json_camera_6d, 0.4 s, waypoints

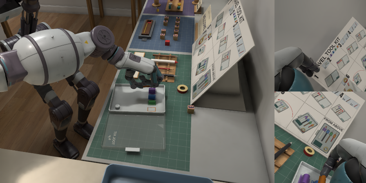R 37 -12 915, 21 75 63, 97 -5 -25, 9, tips 24 36 133, 26 78 135, 9 54 86. L 223 -511 982, 3 75 66, -78 -39 48, 119, tips 21 14 152, 30 -130 154, 6 -130 154. Camera 643, -3 -75 -66
{"right": {"position": [0.037, -0.012, 0.915], "rotation": [0.158, -0.665, 0.730, 0.966, -0.050, -0.255], "gripper": 0.009, "thumb": [0.024, 0.036, 0.133], "index": [0.026, 0.078, 0.135], "middle": [0.009, 0.054, 0.086]}, "left": {"position": [0.223, -0.511, 0.982], "rotation": [-0.620, 0.534, -0.575, -0.784, -0.393, 0.481], "gripper": 0.119, "thumb": [0.021, 0.014, 0.152], "index": [0.030, -0.130, 0.154], "middle": [0.006, -0.130, 0.154]}}

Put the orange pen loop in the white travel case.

{"right": {"position": [0.053, 0.040, 0.870], "rotation": [0.159, -0.666, 0.729, 0.965, -0.050, -0.256], "gripper": 0.007, "thumb": [0.024, 0.038, 0.133], "index": [0.026, 0.076, 0.134], "middle": [0.009, 0.054, 0.086]}, "left": {"position": [0.223, -0.512, 0.982], "rotation": [-0.620, 0.534, -0.574, -0.784, -0.393, 0.481], "gripper": 0.119, "thumb": [0.021, 0.014, 0.152], "index": [0.030, -0.130, 0.154], "middle": [0.006, -0.130, 0.154]}}
